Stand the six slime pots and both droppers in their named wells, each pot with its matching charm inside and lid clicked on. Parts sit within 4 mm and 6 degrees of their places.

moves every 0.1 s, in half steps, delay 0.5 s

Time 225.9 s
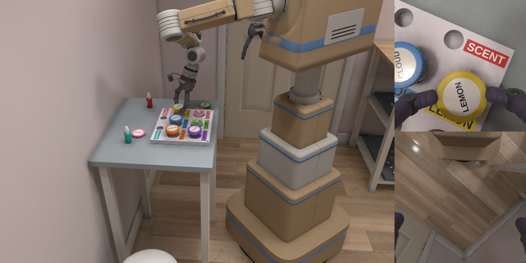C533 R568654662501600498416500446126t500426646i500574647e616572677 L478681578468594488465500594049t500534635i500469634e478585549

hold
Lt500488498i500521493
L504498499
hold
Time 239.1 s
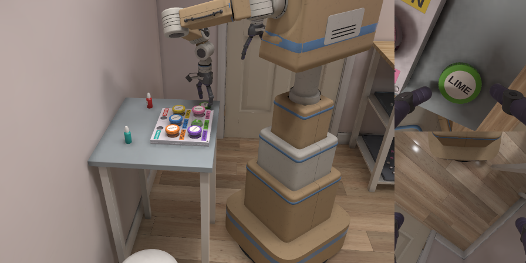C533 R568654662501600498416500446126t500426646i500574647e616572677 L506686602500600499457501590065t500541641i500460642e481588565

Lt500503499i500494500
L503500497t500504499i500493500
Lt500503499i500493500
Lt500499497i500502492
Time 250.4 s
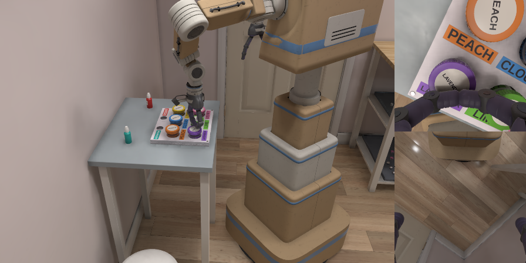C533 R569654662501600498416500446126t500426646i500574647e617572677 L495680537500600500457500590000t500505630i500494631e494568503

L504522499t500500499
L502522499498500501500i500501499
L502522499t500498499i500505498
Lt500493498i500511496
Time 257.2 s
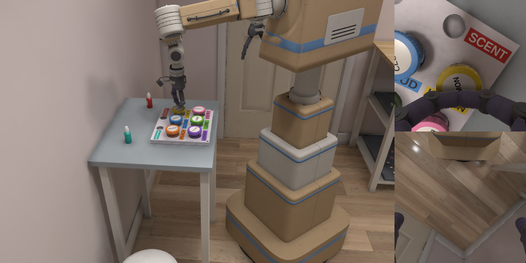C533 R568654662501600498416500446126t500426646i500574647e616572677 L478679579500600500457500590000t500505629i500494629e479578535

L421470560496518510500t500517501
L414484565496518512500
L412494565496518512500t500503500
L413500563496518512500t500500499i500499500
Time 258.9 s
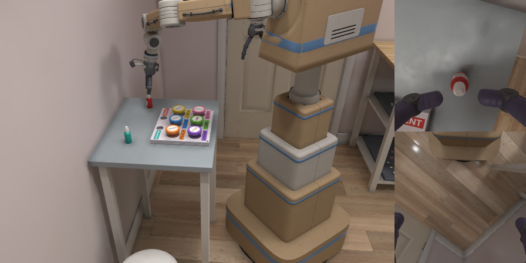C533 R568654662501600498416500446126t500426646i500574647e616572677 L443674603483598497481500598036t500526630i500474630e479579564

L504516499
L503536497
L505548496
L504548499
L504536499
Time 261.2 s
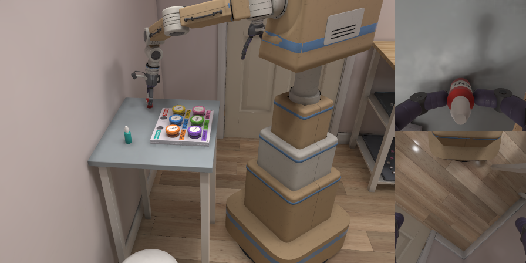C533 R568654662501600498416500446126t500426646i500574647e616572677 L443687603483598497481500598023t500521630i500481631e481587568

L540452432
L551466411
L555482405
L556496404499502498500
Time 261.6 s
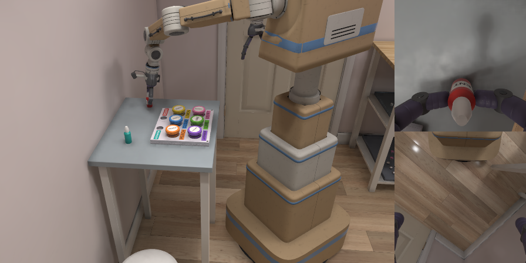C533 R568654662501600498416500446126t500426646i500574647e616572677 L443686603483598497481500598021t500520629i500483630e481586567

L555502407
L543510425
L530514447
L517510474
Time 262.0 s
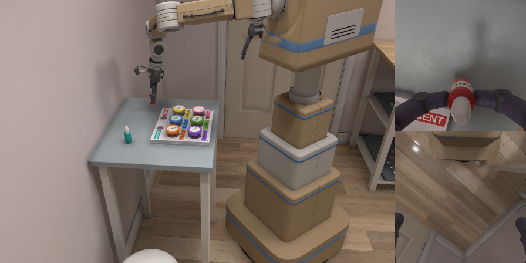C533 R568654662501600498416500446126t500426646i500574647e616572677 L449677591482598497481499598021t500520629i500483630e477579550

hold
hold
hold
hold
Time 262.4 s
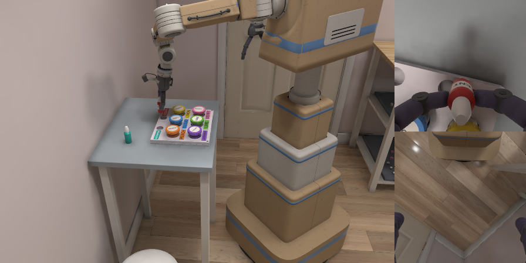C533 R568654662501600498416500446126t500426646i500574647e617572677 L460678573483598497482500598021t500520629i500483630e479577532

hold
hold
L500496500
hold
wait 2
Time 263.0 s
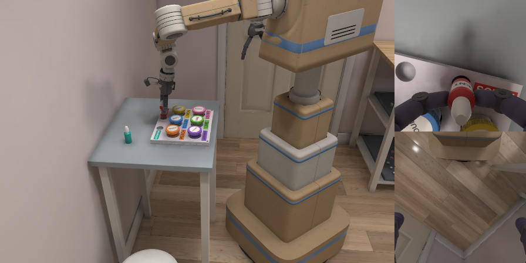C533 R568654662501600498416500446126t500426646i500574647e616572677 L462680570483599497482500598021t500520629i500483630e480577530

L504498499
L504502499
L504504499
L504506499
L504508500
L504508500
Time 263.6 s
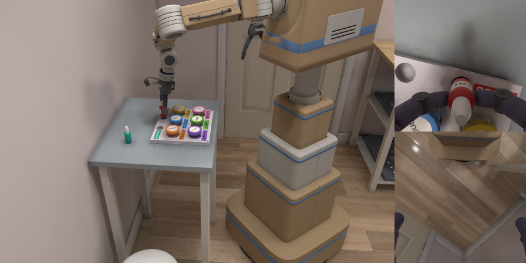C533 R568654662501600498416500446126t500426646i500574647e616572677 L461680570483599497482500598021t500520629i500483630e480577530

L504508499
L502508499
L502508499
L504508499
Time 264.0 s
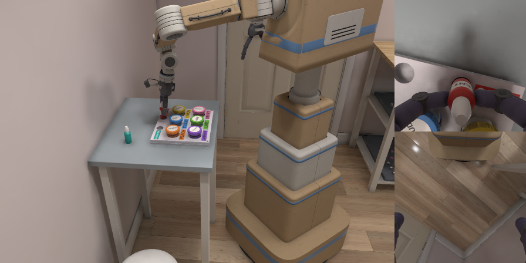C533 R568654662501600498416500446126t500426646i500574647e616572677 L461682570483599497482500598021t500520629i500483630e480578531

L504504499
hold
hold
Lt500494498i500511495
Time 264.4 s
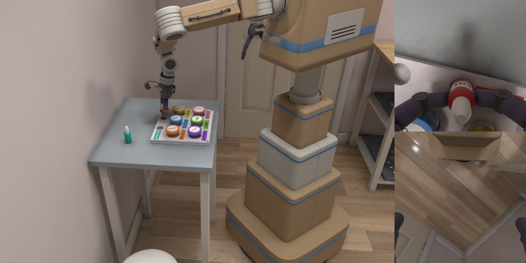C533 R568654662501600498416500446126t500426646i500574647e616572677 L461684570483599497482500598021t500520629i500483630e480579532

Lt500498499i500504498
L502494499t500501500i500499500
Lt500503500i500497500
Lt500505500i500495500
L504492500t500507500i500492500
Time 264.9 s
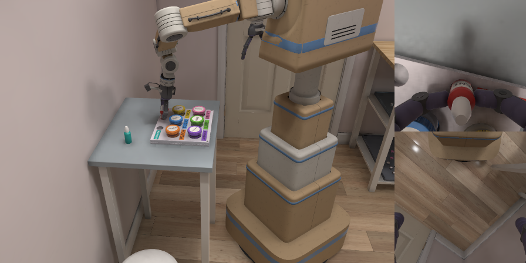C533 R568654662501600498416500446126t500426646i500574647e616572677 L462685570483599497482500598021t500520629i500483630e480579532

L504474499t500503500i500494500
L501450497
L494430490
L484424481
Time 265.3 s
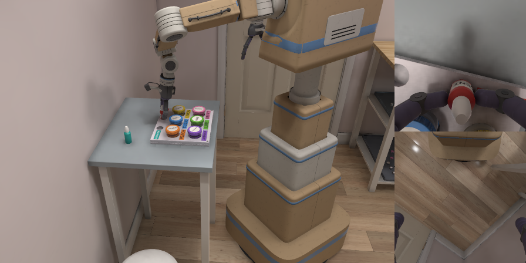C533 R568654662501600498416500446126t500426646i500574647e616572677 L461685570483599497482500598026t500523630i500481630e480579532

L466444458499500498500
L447470437500500496500
L435486425500498494500
L435492425500500496500
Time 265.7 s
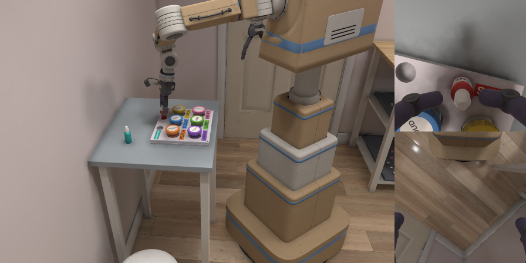C533 R568654662501600498416500446126t500426646i500574647e616572677 L461677569483598497482500598036t500527630i500474630e480576528

L435496423500500496500
L437498424
L438502426501498497500
L441508429500500496500
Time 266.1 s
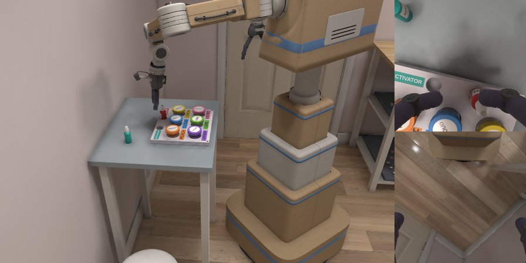C533 R568654662501600498416500446126t500426646i500574647e616572677 L453669560485599498482500598036t500527630i500474630e483573521

L454518443
L470520462500500500500
L489512483
hold
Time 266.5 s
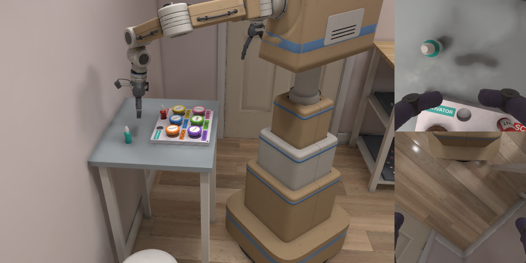C533 R568654662501600498416500446126t500426646i500574647e617572677 L439669544489599498482500598036t500527630i500474630e485572517

hold
L502496499
hold
hold
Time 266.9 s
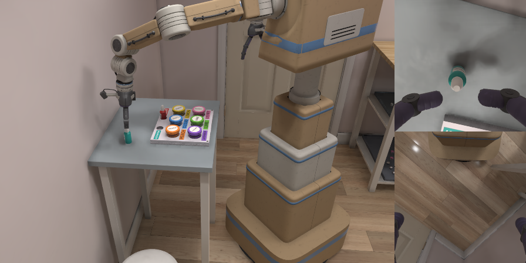C533 R568654662501600498416500446126t500426646i500574647e617572677 L430673534491600499482500598036t500527630i500474630e483575522

hold
hold
L506496500
hold
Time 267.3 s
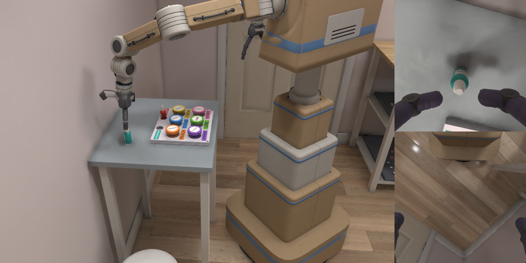C533 R568654662501600498416500446126t500426646i500574647e617572677 L430674533491600499482500598036t500527630i500474630e482575522

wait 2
L504516500499500498500
L506536500
L506550498
L504548499
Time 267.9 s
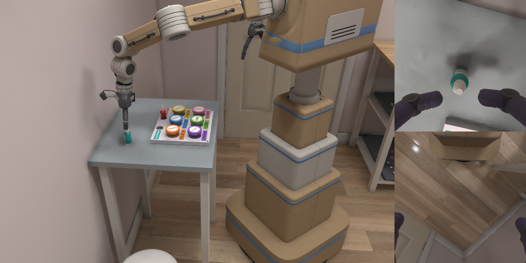C533 R568654662501600498416500446126t500426646i500574647e617572677 L430674533491600498482500598036t500527630i500474630e482575522

L504538499
L504520499
L504506499
hold
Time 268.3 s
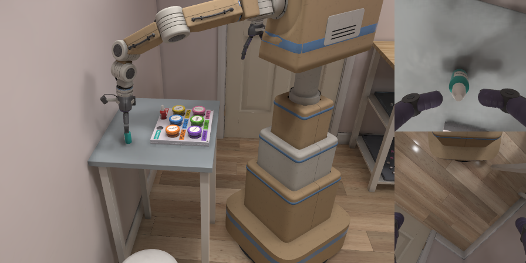C533 R568654662501600498416500446126t500426646i500574647e617572677 L430679533492600498482500598036t500527630i500474630e482577525

hold
hold
L504498500t500494500i500505500
hold
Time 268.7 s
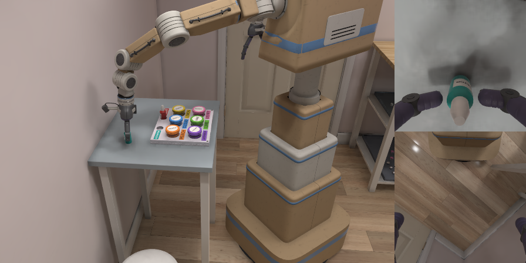C533 R568654662501600498416500446126t500426646i500574647e617572677 L430686533492600498482500598036t500527630i500474630e481582529

hold
L504496499t500498500i500505500
hold
Lt500498500i500505500
Lt500500499i500502499
Lt500497498i500507496
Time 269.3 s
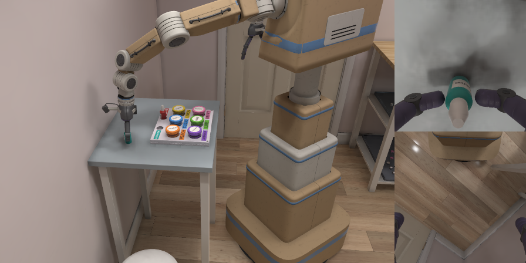C533 R568654662501600498416500446126t500426646i500574647e617572677 L430687533492600498482500598029t500522630i500477630e481583529

L504494500t500493496i500512493
L506478500i500512494
L510462503t500491497i500513495
L533450517
L560452532
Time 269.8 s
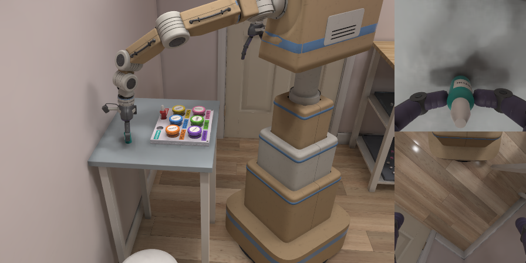C533 R568654662501600498416500446126t500426646i500574647e617572677 L430687533492600498482500598023t500521630i500481630e481583529

L579464542t500492496i500514493
L588480549
L591494550
L588502547
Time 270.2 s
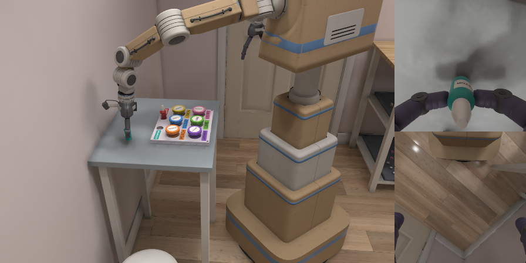C533 R568654662501600498416500446126t500426646i500574647e617572677 L431683534491600498482500598021t500519629i500482630e481580527

L571510538
L549514526
L527508513
L512502504
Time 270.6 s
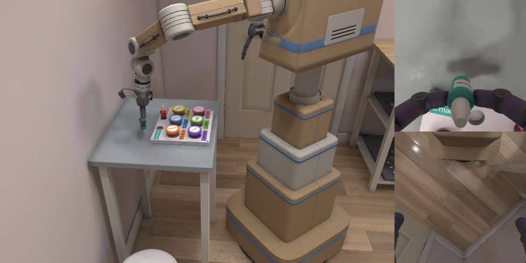C533 R568654662501600498416500446126t500426646i500574647e617572677 L447677543491600498481500598021t500519629i500482630e485573516

L504498500502500499500
hold
hold
hold
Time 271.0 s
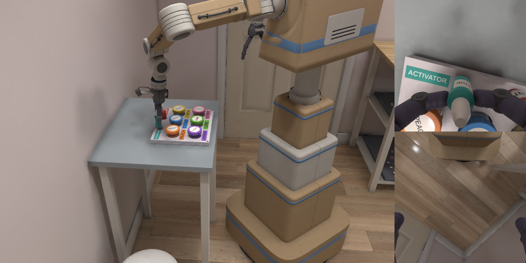C533 R568654662501600498416500446126t500426646i500574647e616572677 L459680550491600498481500598021t500519629i500482630e485573516

hold
L500496500
hold
hold
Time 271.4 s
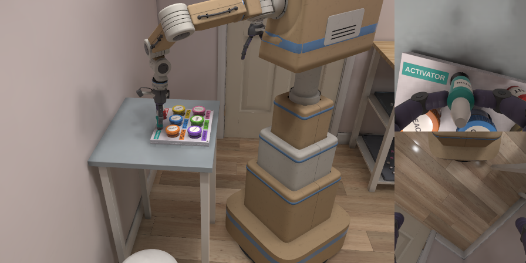C533 R568654662501600498416500446126t500426646i500574647e616572677 L460680550492600499481500598021t500519629i500482630e485573516

hold
L502498499
L503502497
L503506497
L504508499
L502508499
L502506499
L504506499
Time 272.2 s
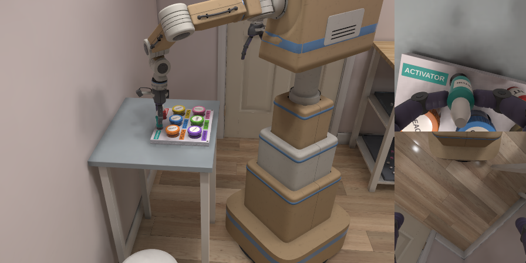C533 R568654662501600498416500446126t500426646i500574647e617572677 L459680550492600499481500598021t500519629i500482630e485573516

L504506500
L503508501
L502508499
L502504499
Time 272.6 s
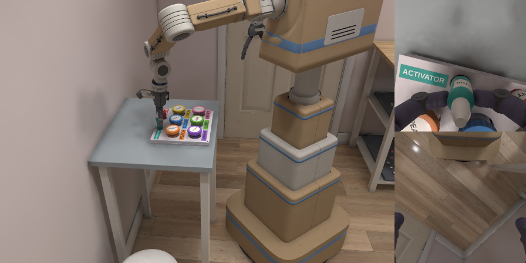C533 R568654662501600498416500446126t500426646i500574647e617572677 L459682550492600499481500598021t500519629i500482630e485574517

L504500499
hold
hold
Lt500494497i500511495
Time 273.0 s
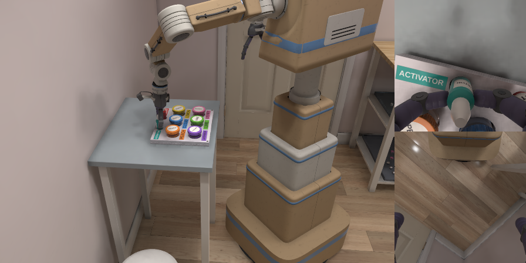C533 R568654662501600498416500446126t500426646i500574647e617572677 L460684550492600499481500598021t500519629i500482630e484575518

L502496499t500498499i500504499
Lt500501500i500499500
Lt500503500i500497500
L504496499t500505501i500495500
L504492499t500512500i500487500
L502472499t500509500i500489500
L500446500t500505500i500493500
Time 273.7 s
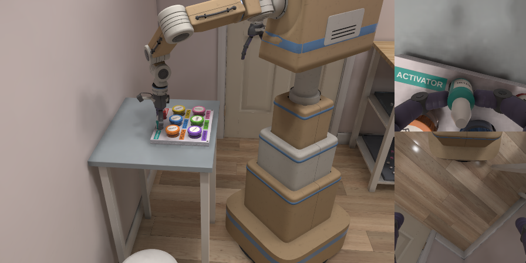C533 R568654662501600498416500446126t500426646i500574647e616572677 L459685550492600499481500598022t500520630i500482630e484575518

L501420502
L504402499
L505396496
L506398489
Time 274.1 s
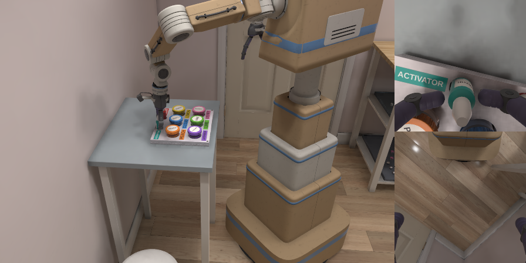C533 R568654662501600498416500446126t500426646i500574647e616572677 L459683550492600499481500598043t500531630i500471631e485574517

L512404476
L517422461
L520454453
L520488458e523480476
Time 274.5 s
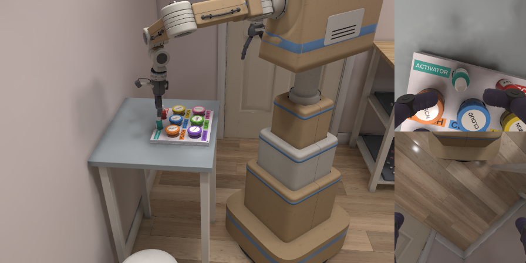C533 R568654662501600498416500446126t500426646i500574647e617572677 L459668550491600499481499598046t500532630i500469631e487570512

L511502474e510484492
hold
L504498499
hold
